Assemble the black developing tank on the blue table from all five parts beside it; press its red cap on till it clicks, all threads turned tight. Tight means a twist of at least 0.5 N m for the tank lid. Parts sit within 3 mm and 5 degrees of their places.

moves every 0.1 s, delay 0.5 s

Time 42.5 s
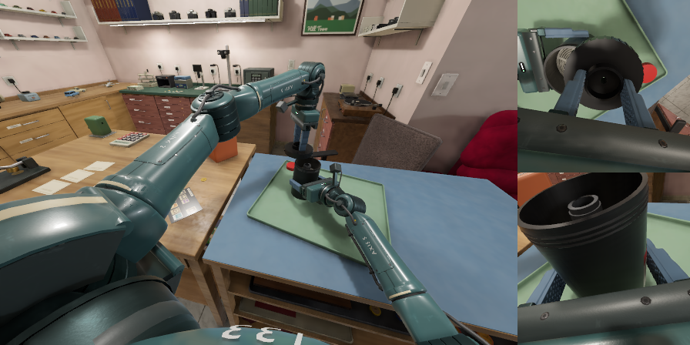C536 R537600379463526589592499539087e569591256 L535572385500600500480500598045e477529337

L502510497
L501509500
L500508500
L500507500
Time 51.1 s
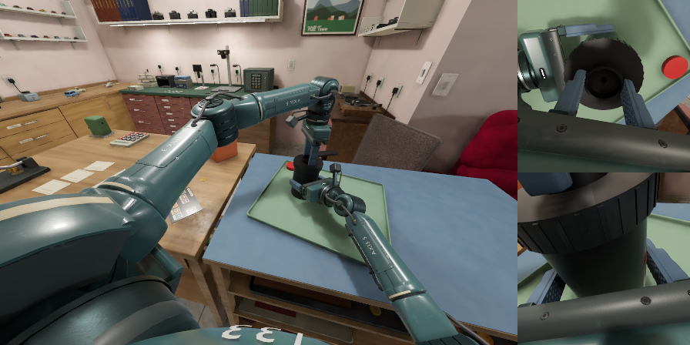C536 R537600379463526589592498539087e569591256 L542579375500600500506500600045e477532338

L500500499499560501500
L500501499499560501500
L500501500499560501500
L500501500499559501500
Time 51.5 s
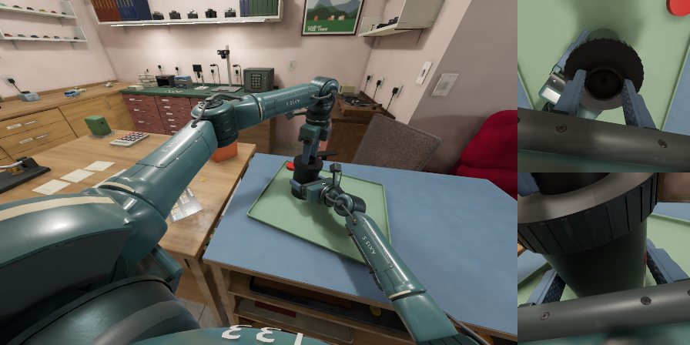C536 R537600379463526589592499539087e569591256 L542579375501600500580499560045e476533338

L500501500499560501500
L500501499499560501500
L500501499499560501500
L500501500499559501500
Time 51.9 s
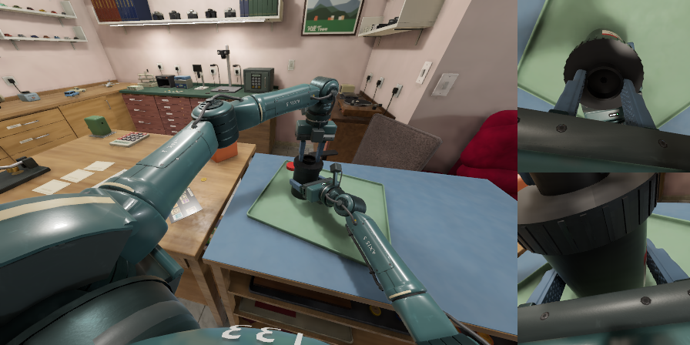C536 R537600379463526589592499539087e570591256 L542579375501600500599499485045e477533338

L500501500499560501500
L500501500500559501500
L500501499500560501500
L500501500500559501500
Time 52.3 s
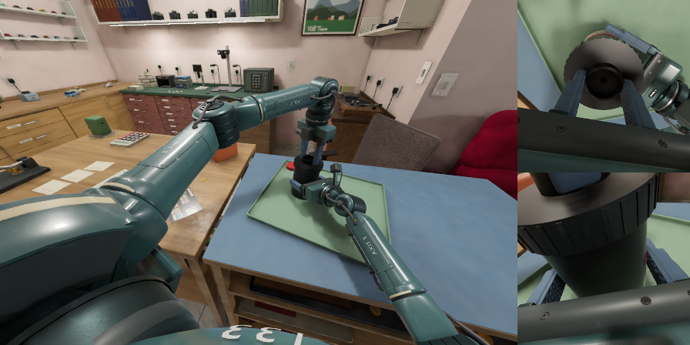C536 R537600379463525589592499539087e570591256 L542579375500600499540499408045e477534338

L500501500500560501500
L500501500500560500500
L500501500500560500500
L500501500500559501500
